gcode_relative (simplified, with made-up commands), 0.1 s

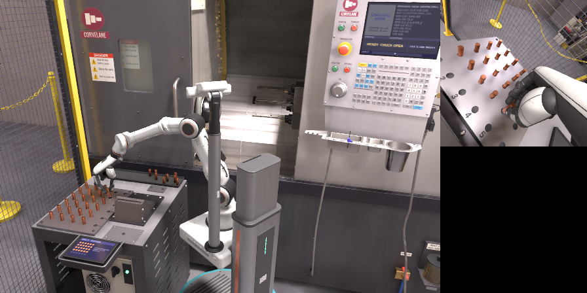R 582 363 914, -4 -8 -100, 57 82 -9, 4, tips 22 53 176, 34 78 178, 8 79 178, -15 61 79, -31 60 72. Base. Camera -1005 972 1863, 68 -61 -40, -66 -75 1

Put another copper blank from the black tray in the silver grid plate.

G91 G1 X-0.4 Y-0.2 Z-1.7 A0.0 B0.0 C0.0 S0.0
